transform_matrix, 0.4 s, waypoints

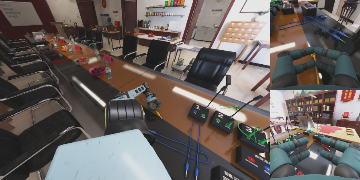R 491 -82 259, 92 -40 -4, -40 -92 1, 24, tips 19 -20 109, 19 20 109, -19 20 109, -19 -20 109. L 333 478 50, 23 -85 -47, -97 -26 -1, 0, tips 19 3 110, 19 -7 111, -19 -5 109, -19 7 109. Base. Head 78 40. Camera 70 86 633, 16 75 -64, 98 -21 0
right matrix: 0.044 -0.396 0.917 0.491 -0.011 -0.918 -0.396 -0.082 0.999 0.008 -0.045 0.259; gripper: 0.024; thumb: 0.019 -0.020 0.109; index: 0.019 0.020 0.109; middle: -0.019 0.020 0.109; ring: -0.019 -0.020 0.109
left matrix: 0.115 -0.965 0.234 0.333 -0.454 -0.261 -0.852 0.478 0.884 -0.008 -0.468 0.050; gripper: 0.000; thumb: 0.019 0.003 0.110; index: 0.019 -0.007 0.111; middle: -0.019 -0.005 0.109; ring: -0.019 0.007 0.109
base: 0.000 0.000 0.000
head: 1.356 0.692

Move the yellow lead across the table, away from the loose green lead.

right matrix: 0.045 -0.396 0.917 0.490 -0.011 -0.918 -0.396 -0.082 0.999 0.008 -0.045 0.259; gripper: 0.025; thumb: 0.019 -0.021 0.109; middle: -0.019 0.021 0.109
left matrix: 0.109 -0.969 0.221 0.332 -0.459 -0.246 -0.853 0.475 0.882 -0.008 -0.472 0.023; thumb: 0.019 -0.006 0.102; index: 0.019 0.008 0.099; middle: -0.019 0.006 0.100; ring: -0.019 -0.005 0.100
